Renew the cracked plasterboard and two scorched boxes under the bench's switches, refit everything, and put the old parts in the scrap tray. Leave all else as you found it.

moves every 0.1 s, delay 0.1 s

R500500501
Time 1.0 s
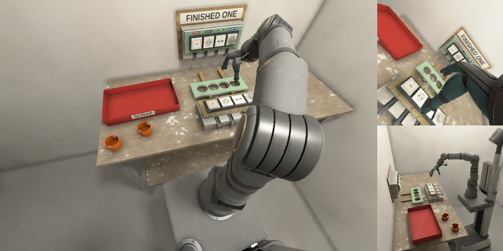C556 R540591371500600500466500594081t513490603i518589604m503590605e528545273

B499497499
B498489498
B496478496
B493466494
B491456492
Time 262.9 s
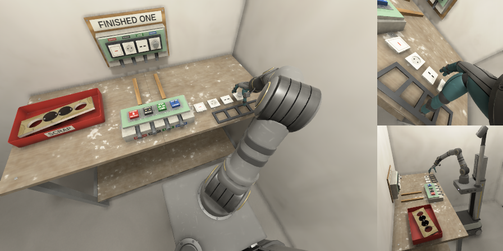C556 R566636383500600500466500594081t513490603i520589604m505589605e546553297

R511547498
R504537499
R501522500
hold
hold
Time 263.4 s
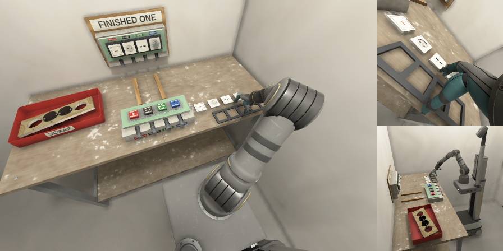C556 R570652383500600500466500594081t513490603i520589604m505589605e554559302

hold
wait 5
R499507503
R499514505500499500500
R499519505
R500517504
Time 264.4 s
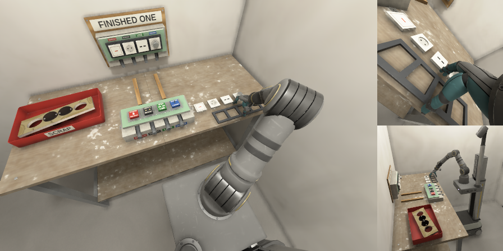C556 R570655384500600500466500594081t513490603i520589604m505589605e555561303

R500511501
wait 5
Rm501500500
Rt500507501i500494501m501497500
Rt500509501i500492501m500495500
Rt500508501i500492501m500495500
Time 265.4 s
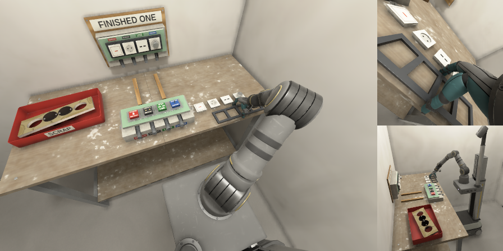C556 R570659384500600500466500594081t513491604i520588605m506589605e557563305

Rt500501500i500499500m500495500
Rm500495500
Rt500504501i499497501m500499500
Rt500511502i499493502m500497501
Rt500518502i499490502m500494501
Rt500521502i500489502m500492501
Rm500491500
Ri499488501
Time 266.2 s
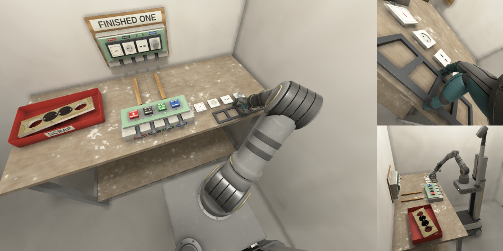C556 R570659384500600500466500594076t512496604i520584605m506585605e557563305

hold
Rt501520501i499489501
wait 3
R499484501
R498466501
R493447502
R487439502
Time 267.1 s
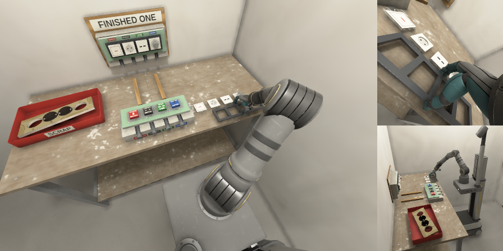C556 R570655384500600500466500594076t512496604i520584605m506584605e555561304

R474441505
R461448507
R448462510500500500500
R439476511
R434488511
